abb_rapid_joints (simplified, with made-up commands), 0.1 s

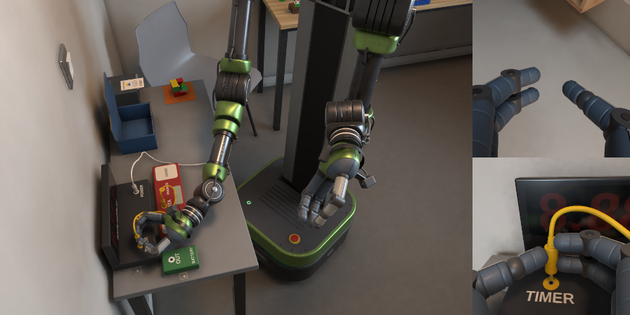R joints -32 24 49 -120 -22 -149, 740 13 69, 89 -45 -4, -45 -89 8, 5, tips 0 -11 127, 12 10 130, -12 11 130. L joints 21 0 144 -19 -50 -138, 542 407 362, 85 20 -49, 26 65 71, 23, tips 0 20 145, 12 -19 147, -12 -19 147. Torso joints 542. Base. Camera 929 609 979, -47 -49 -73, -71 70 -2
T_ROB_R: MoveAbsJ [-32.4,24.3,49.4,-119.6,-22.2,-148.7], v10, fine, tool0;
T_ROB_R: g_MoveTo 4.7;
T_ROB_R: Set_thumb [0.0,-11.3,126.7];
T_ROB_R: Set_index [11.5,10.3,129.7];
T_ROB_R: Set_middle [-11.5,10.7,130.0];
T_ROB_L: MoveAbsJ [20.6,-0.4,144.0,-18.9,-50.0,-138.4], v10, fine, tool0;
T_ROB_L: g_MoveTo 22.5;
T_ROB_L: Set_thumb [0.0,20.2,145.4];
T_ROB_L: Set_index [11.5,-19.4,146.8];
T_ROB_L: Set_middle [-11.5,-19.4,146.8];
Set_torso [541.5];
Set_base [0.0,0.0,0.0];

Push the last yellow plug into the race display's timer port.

T_ROB_R: MoveAbsJ [-32.4,25.2,46.6,-123.3,-23.2,-145.3], v150, fine, tool0;
T_ROB_R: g_MoveTo 0.0;
T_ROB_R: Set_thumb [0.0,-4.5,123.1];
T_ROB_R: Set_index [11.5,4.9,127.1];
T_ROB_R: Set_middle [-11.5,3.7,126.9];
T_ROB_L: Set_thumb [0.0,20.3,145.2];
T_ROB_L: Set_index [11.5,-19.3,146.1];
T_ROB_L: Set_middle [-11.5,-19.3,146.1];
Set_base [0.1,0.0,0.0];
